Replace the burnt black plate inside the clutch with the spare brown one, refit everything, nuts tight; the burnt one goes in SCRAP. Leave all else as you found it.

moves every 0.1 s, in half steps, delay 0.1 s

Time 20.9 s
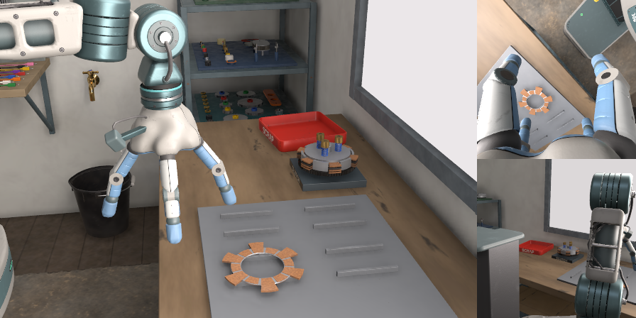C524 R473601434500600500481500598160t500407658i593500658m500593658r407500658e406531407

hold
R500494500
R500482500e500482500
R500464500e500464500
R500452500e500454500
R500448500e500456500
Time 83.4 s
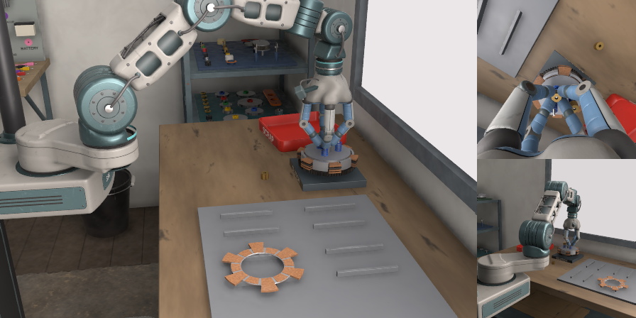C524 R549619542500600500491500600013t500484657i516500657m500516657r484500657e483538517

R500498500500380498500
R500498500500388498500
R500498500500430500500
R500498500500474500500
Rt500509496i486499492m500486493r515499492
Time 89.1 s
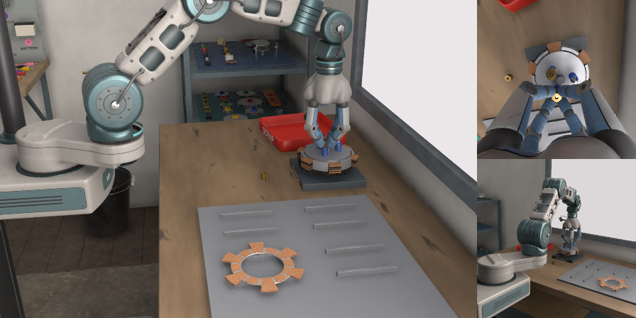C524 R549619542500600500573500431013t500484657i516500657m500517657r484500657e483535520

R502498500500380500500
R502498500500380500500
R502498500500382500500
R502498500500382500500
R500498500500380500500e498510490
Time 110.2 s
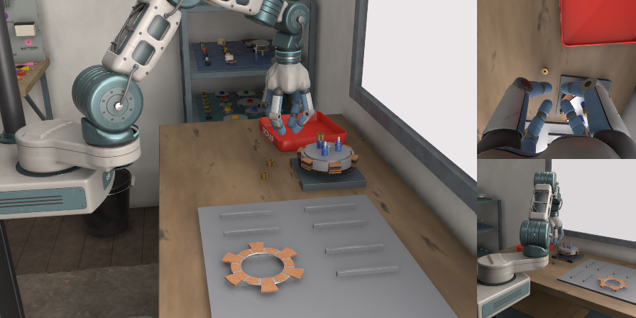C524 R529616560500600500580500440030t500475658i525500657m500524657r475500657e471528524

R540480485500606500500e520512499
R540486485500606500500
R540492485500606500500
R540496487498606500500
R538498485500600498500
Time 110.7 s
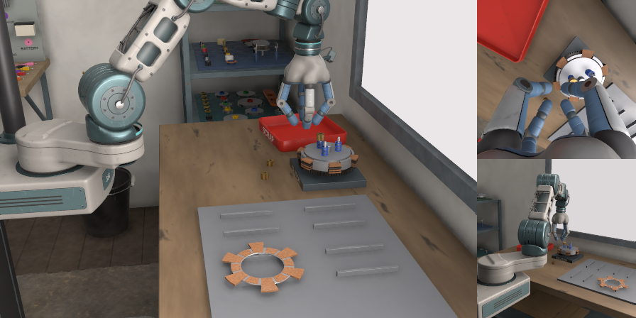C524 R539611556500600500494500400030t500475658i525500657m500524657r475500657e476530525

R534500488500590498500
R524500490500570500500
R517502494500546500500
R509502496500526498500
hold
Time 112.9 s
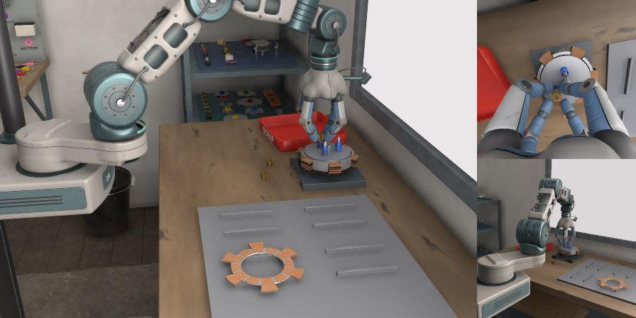C524 R548619553500600500426500433026t500477657i523500657m500523657r477500657e483535527

R500500500500492500500t500504500i495500500m500495500r505500500
R500500500500492500500t500504500i495500500m500495500r505500500
R500500500500490500500t500504500i495500500m500495500r505500500
R500500500500480500500t500501500i499500500m500499500r501500500
R500502500500444500500t500504498i493500496m500492496r508500496
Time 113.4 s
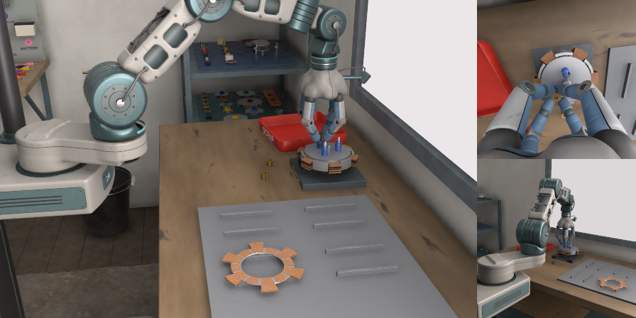C524 R548619553500600500431500427016t500482658i518500658m500517658r482500658e483535527

R500502500500404500500t500508495i486500492m500485492r514500492
R500500500500384500500t500511493i482500489m500481489r518500489
R500498500500380500500i483500491r517500490
R500498500500380500500t500510495m500483490
R500498500500380500500e500510492
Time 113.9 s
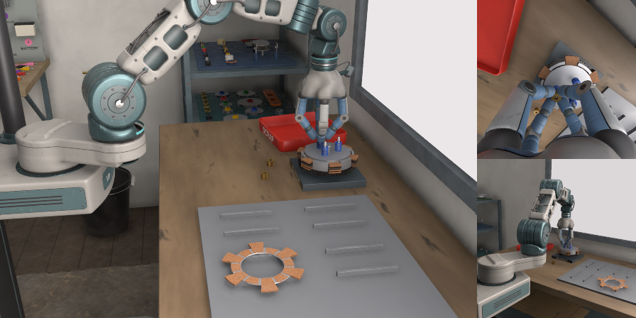C524 R548619553500600500506500400013t500484656i516500657m500516657r484500657e483536526

R500498500500380500500r516500491
R500498500500380500500
R500498500500380500500
R500498500500380500500
R500498498500380500500e500510492
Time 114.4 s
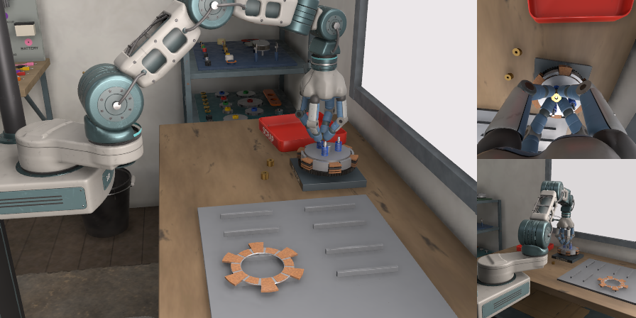C524 R548619553500600500592500460013t500483656i516500657m500516657r484500657e483538525

R500498498500380500500
R500498498500380500500
R500498500498380500500
R500498500498380500500
R500498498500380500500e501510494
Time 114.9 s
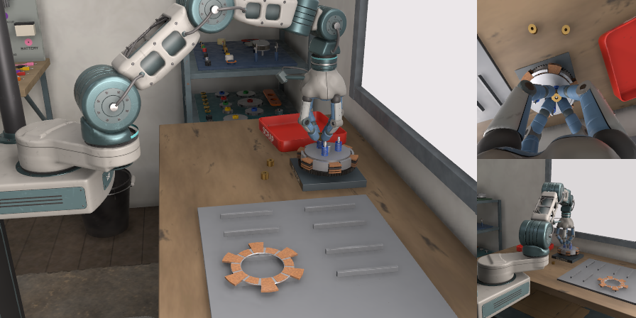C524 R548619553500600500577500564013t500483656i516500657m500516657r484500657e483540523

R500498498500380500500
R500498498500382500500
R500498498500382500500
R500498498500380500500
R500498498500380500500e502508498
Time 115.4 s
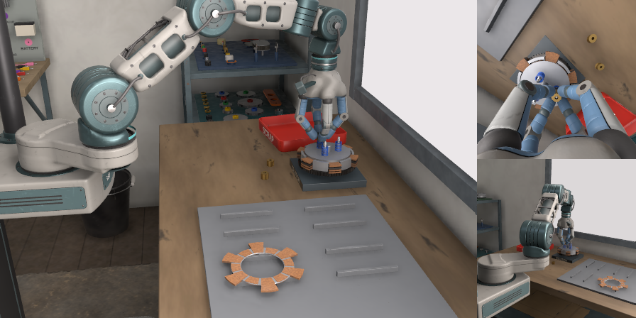C524 R548619553500600500478500597013t500484656i516500657m500516657r484500657e483542522

R500498498500380500500
R500496498500380498500
R500498500500390498500
R500498500500430500500
R500498500500474500500
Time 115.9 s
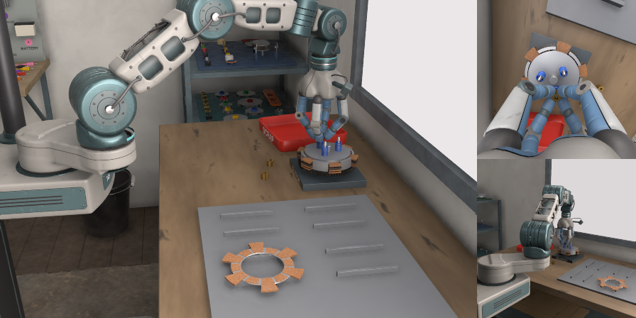C524 R547619553500600500403500526013t500484656i516500657m500516657r484500657e483543522

hold
hold
R500498498500500500500
hold
R500498498500502500500t500505498i492500496m500491496r509500496
R500496498500506500500t500501500i501500500m500501500r501500500
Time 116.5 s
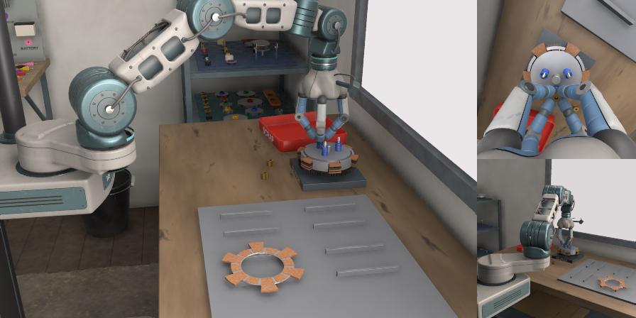C524 R547619553500600500401500515013t500483656i516500657m500516657r484500657e483543522

R500496500500532500500t500498500i502500500m500502500r498500500e502506500
R500496500500576500500t500496500i504500500m500504500r496500500
R500494498500608500500r497500499
R500496500500620500500t500498500
R500496502500622500500
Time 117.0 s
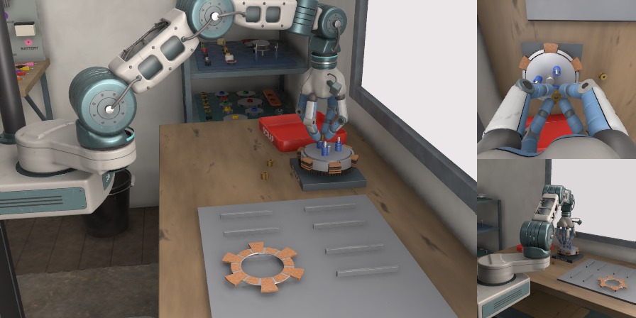C524 R548618553500600500427500568022t500479657i520500657m500520657r480500657e483543522

R500498500500622500500t500499500i502500500m500502500r498500500e500498502
R500500500500622500500m500502500
R500500498500622500500t500498501m500502500r498500501
R498500502500620500500
R500500502500620500500i501500500
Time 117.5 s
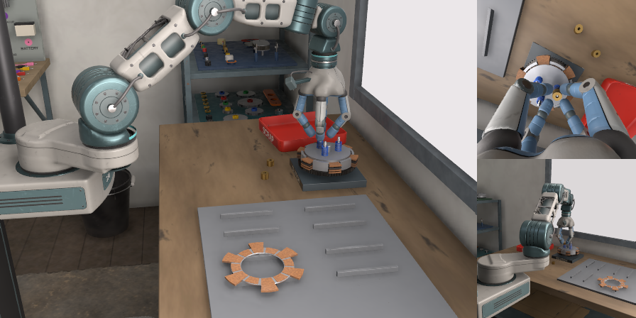C524 R548618553500600500530500595025t500478657i522500657m500522657r478500657e483541523

R500500500500620500500
R500500498500622500500e502500502
R500500500502622500500
R500500498502622500500
R500498500500620500500
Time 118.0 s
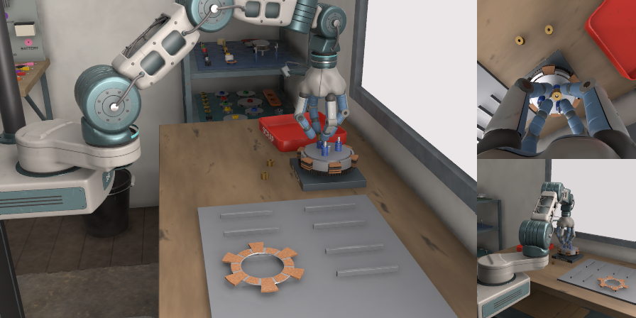C524 R548618553500600500599500515026t500477658i523500657m500523657r477500658e483539524

R500500500500620500500
R500500500500620500500
R500500500502622500500e500496500
R500500500500622500500
R500500500500622500500
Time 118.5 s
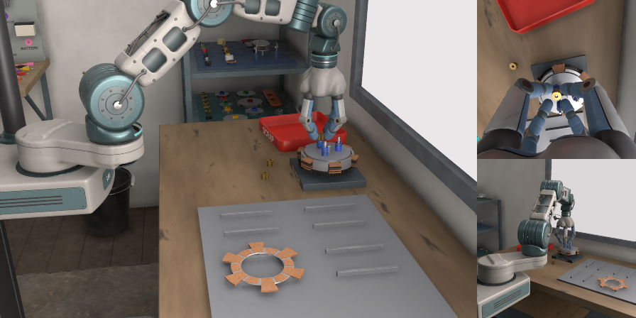C524 R548618553500600500557500418026t500477658i523500657m500523657r477500658e483537525

R500500502500620500500
R500502500500620500500
R500504498500622498500e498496500
R500504500500622498500
R500504498500594500500
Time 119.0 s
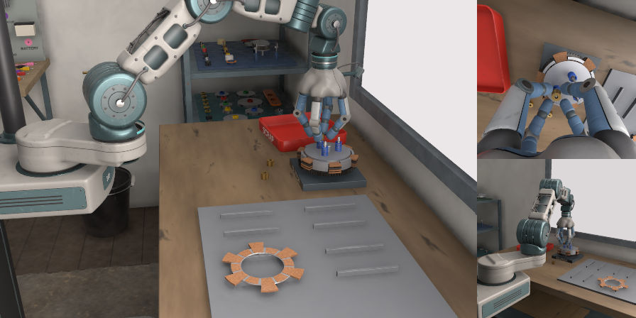C524 R548619553500600500451500413026t500477658i523500657m500523657r477500658e483536526

R498502502500546500500
hold
hold
hold
R500500500500496500500t500505500i491500501m500495500r505500500
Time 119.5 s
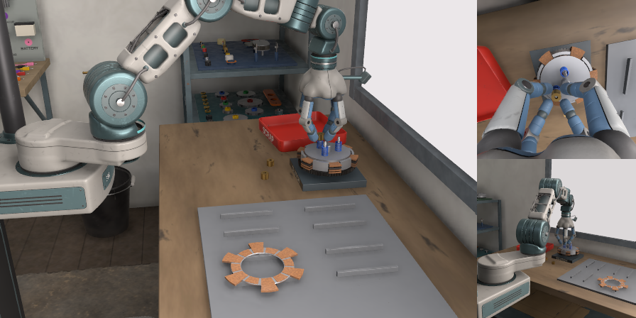C524 R548619553500600500426500432026t500477658i523500657m500523657r477500658e483535527

R500500500500494500500
R500500500500492500500t500506500i495500500m500495500r506500500
R500500500500492500500t500506500m500495500r506500500
R500500500500490500500t500501499i496500498m500499499r502500499
R500500500500480500500t500505497i488500495m500492496r508500496
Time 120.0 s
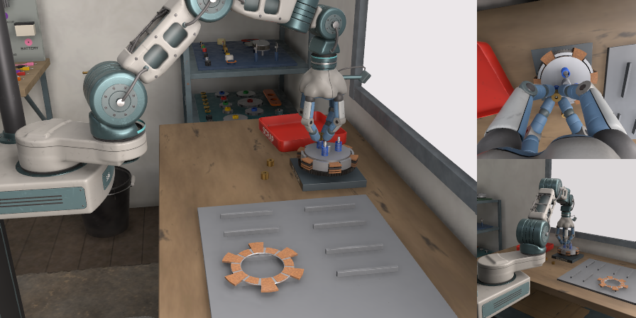C524 R548619553500600500431500428016t500483659i518500658m500518658r482500658e483535527

R500500498500442502500t500508495i483500492m500487493r513500492
R500500500500404500500i485500493
R500500500500386500500t500508496i485500493r513500493
R498498500500382500500t500509495i483500491m500486493r515500492
R500498498500380500500t500510495i481500490m500484492r517500491e500510490
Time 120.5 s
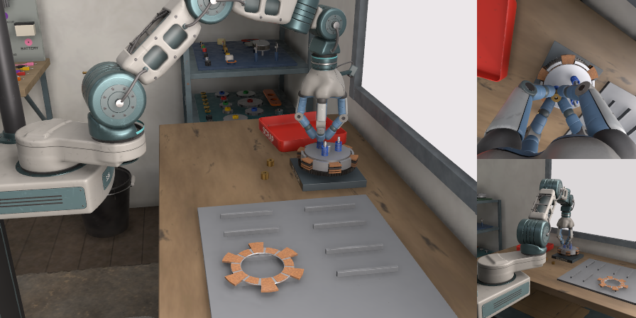C524 R548619553500600500495500400014t500484657i516500658m500517657r483500657e483536526

R500498498500380500500t500511494m500483491r518500490
R500498498500380500500m500484491
R500498498500380500500
R500498498500380500500
R500498498498382500500
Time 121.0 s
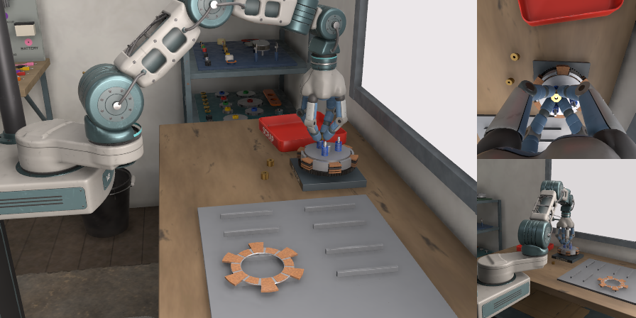C524 R548619553501600500587500451013t500484657i515500658m500516657r483500657e483538525

R500498498498382500500e503514495
R500498498500380500500
R500498498500380500500
R500498498498380500500
R502498498498380500500
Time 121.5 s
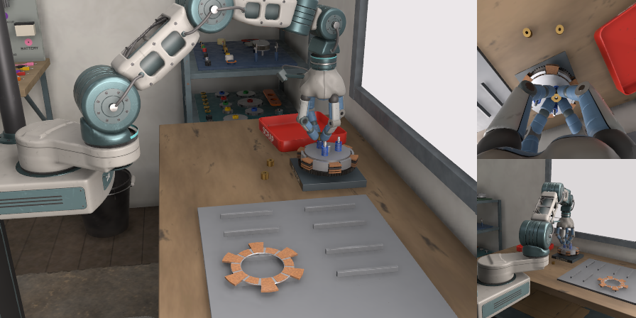C524 R547619553500600500583500556013t500484657i515500658m500516657r483500657e483540523

R502498498500382500500
R502498500500382500500e501510496
R502498500500380500500
R502498500500380500500
R502498500500380498500
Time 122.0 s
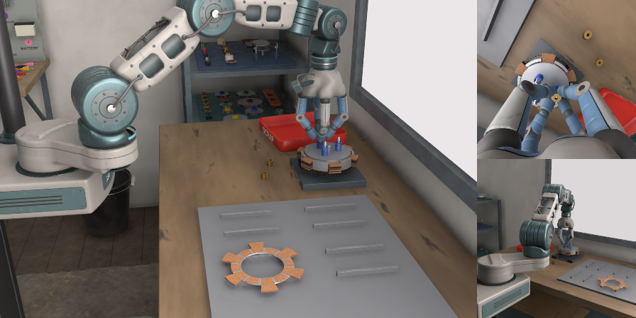C524 R547619553500600500488500599013t500484657i515500658m500516657r483500657e483542523

R502498500500380498500
R500498500500382498500e500510498
R500498500500382500500
R500498500500388500500
R500498500500428500500
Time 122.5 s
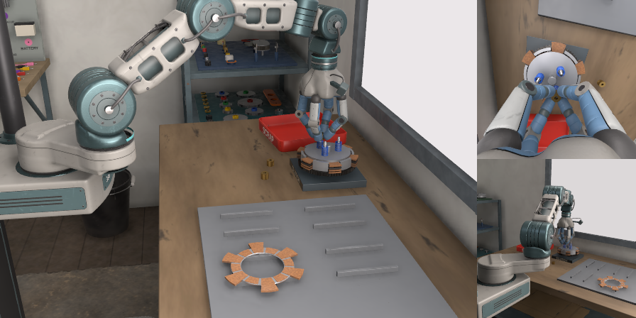C524 R548619553500600500407500535013t500484656i515500658m500516657r483500657e483544522

R500498500
Rt500508496i483500491m501486492r515500492
R500498500500500498500t500506497i486500493m501489494r512500494
Rm501489494
Rm501489494
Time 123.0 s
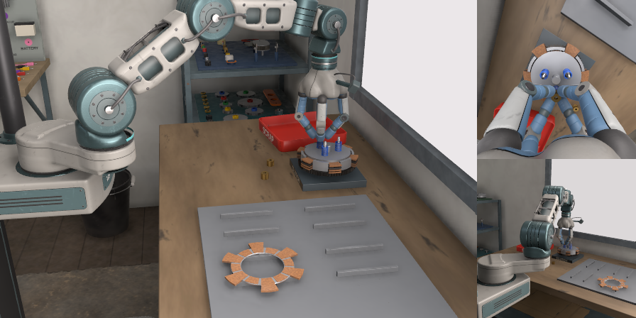C524 R548619553500600500401500515014t500484657i515500658m500516657r483500657e483544522

Rm501489494
hold
hold
R500496500
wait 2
R500496502500504500500t500503499i493500497m500494498r507500497
R500496502500514500500t500501500i500500499m500501500r500500499
R500494500500554500500t500498500i502500500m500502500r498500500
R500494500502596500500t500496500i504500500m500504500r496500500
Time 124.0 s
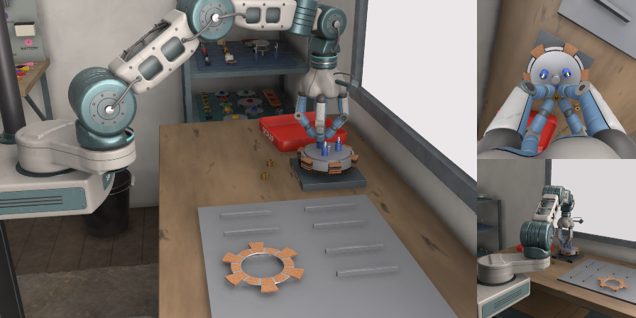C524 R548619553500600500403500524016t500483657i517500658m500518657r482500657e483543522

R500494500502616500500m500503499r496500500e502498498
R500496500500620500500
R500498498500622500500i504500500m500501500
R498500500500622500500t500499500i503500499m500501500
R498500500500622502500t500498500m500501501
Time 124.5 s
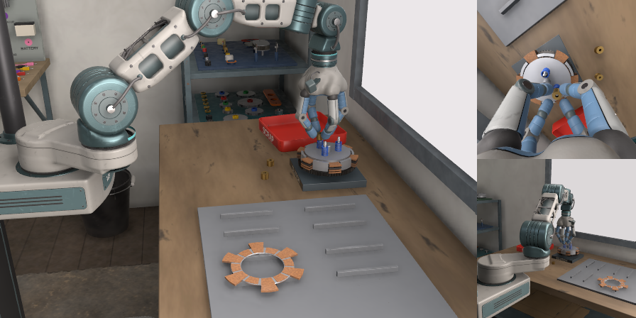C524 R548617553501600500474500597023t500479657i522500658m500521657r478500657e483542522

R500500500500622502500
R500500500500620500500m500501501e500500500
R500500500500620500500
R500500498500622500500
R500500500500622500500
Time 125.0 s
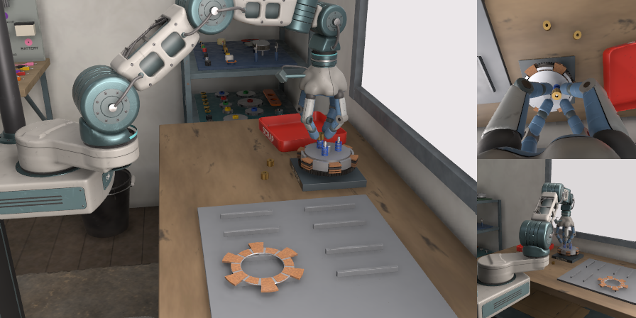C524 R548617553500600500575500566027t500477657i523500657m500523658r478500657e483540523

R500500500500620500500
R500498500502620500500
R500500500500622500500
R500500500500622500500e500498502
R500500500500622500500
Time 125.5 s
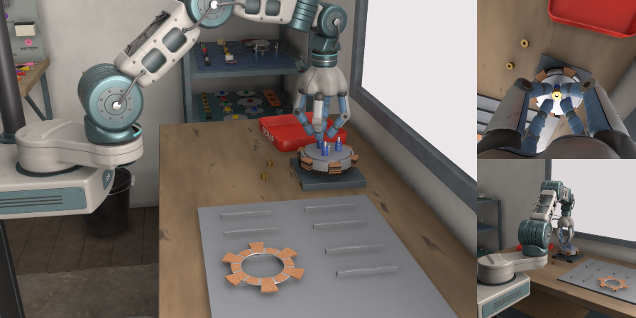C524 R547617553500600500592500461027t500477657i523500657m500523658r478500657e483538525

R500498498500622500500
R500498500500620498500
R500502502500620498500
R500502500500622500500e500498502
R500504500500622500500
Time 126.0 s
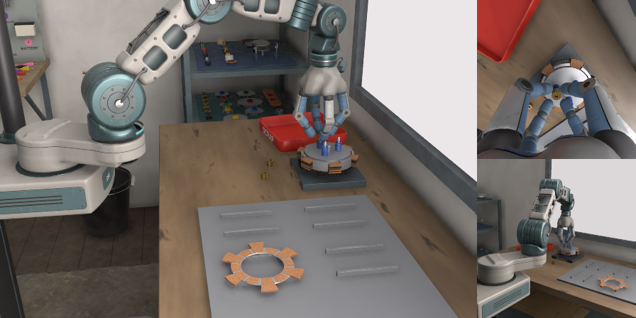C524 R548618553500600500505500400027t500477657i523500657m500523658r478500657e483536526

R500504498500620500500
R500504500500612500500
R500502500500572500500
hold
R500500500500504500500
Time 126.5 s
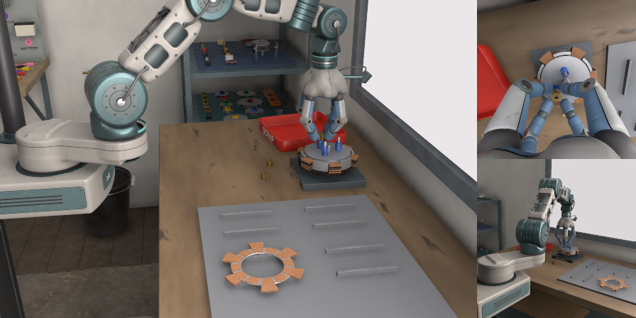C524 R548618553500600500426500432027t500477657i523500657m500523658r478500657e483535527

hold
hold
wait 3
R500500498
hold
hold
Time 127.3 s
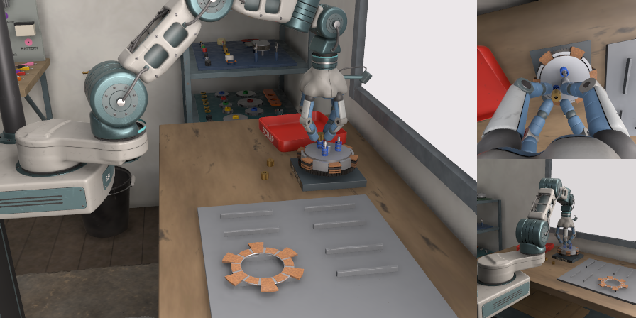C524 R548619553500600500426500432027t500477657i523500657m500523658r478500657e483535527

hold
R498502500500496500500t500509500i495500500m500494499r504500500
R498502500500494500500
R500500500500492500500t500505500m500495500r504500500
R500500500500492500500t500499499i495500500m500496500r504500500
R500500500500490500500i495500500m500501500r504500500
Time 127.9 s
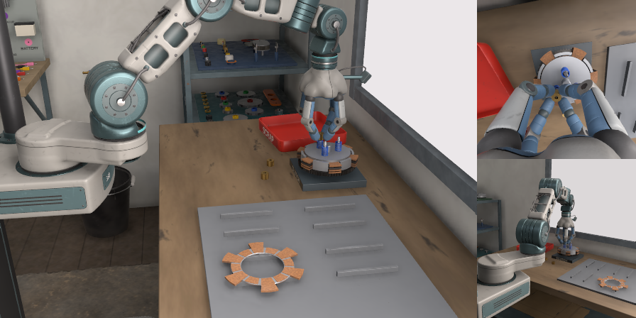C524 R548619553500600500430500429016t500483658i518500657m500518657r481500657e483535527

R500500500500480500500t500502500i499500500m500499500r501500500
R500500500500442500500t500507498i494500496m500492496r507500496
R500500500500404500500t500511495i487500492m500485492r513500492
R500500500500386500500t500513493i482500490m500482490r518500490e500510490
R500500500500382500500i483500491
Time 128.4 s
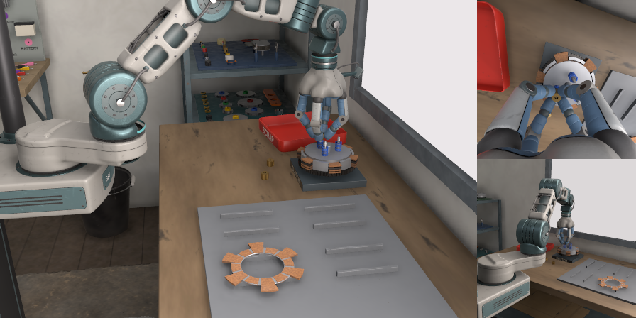C524 R548619553500600500474500403013t500484657i516500657m500516657r483500657e483535527

R500498498500380500500r516500491
R500498498500380500500i484500491
R500498498500380500500
R500498498500380500500e500512492
R500498500500380500500
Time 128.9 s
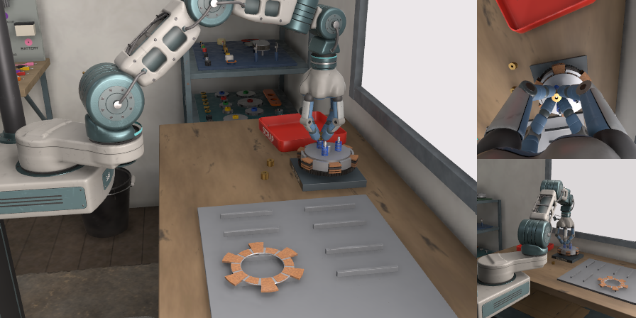C524 R548619553500600500574499433013t500484657i516500657m500516657r484500656e483537525

R500498498500380502500
R500498500500382500500
R500498500500382500500
R500498500500380500500
R500498500498380500500
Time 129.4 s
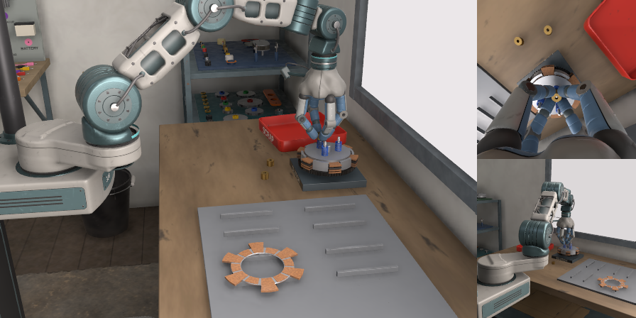C524 R548619553500600500593500536013t500484657i516500657m500516657r484500656e483539524

R500498498500380500500e503510495
R500498498500380500500
R500498500500380500500
R500498500500382500500
R500498500500382500500
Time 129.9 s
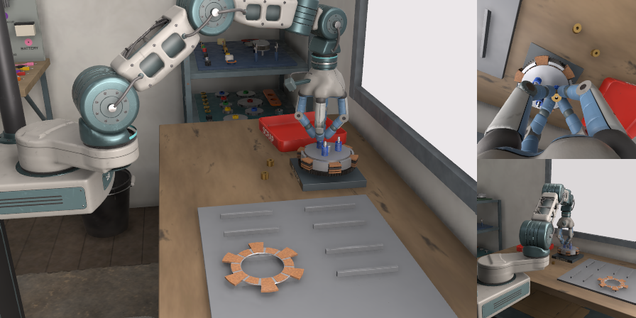C524 R548619553500600500510500599013t500484657i516500657m500516657r484500656e483541523

R500498500500380498500r515500492e497510497
R500498500500380498500
R500498500500380500500
R500498500500380500500
R500498500500388500500
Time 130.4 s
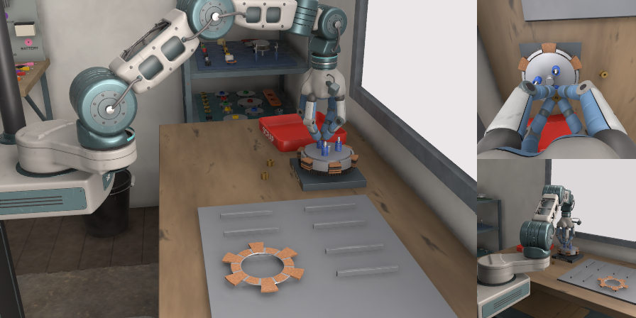C524 R548619553500600500416500554013t500484657i516500657m500516657r484500656e483543522

R500498500500430500500
R500498500500474500500
hold
Rt500512494i485501492m501482491
hold
hold
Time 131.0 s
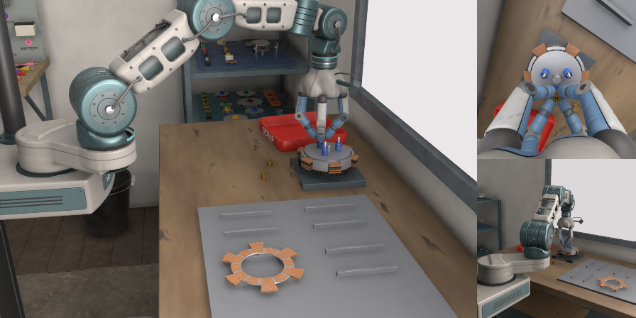C524 R548619553500600500401500515013t500484657i516500657m500516657r484500656e483543522

hold
R500496500
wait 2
R500496500500504498500t500506497i492500496m500491495r508500496
R500496500500514498500t500499500i499500500m500500499r499500500
R500494500500554500500t500498500i502500500m500502500r498500500e500502498
R500494500500596500500t500496500i504500500m500504500r496500500
R498496500500616500500m500503500
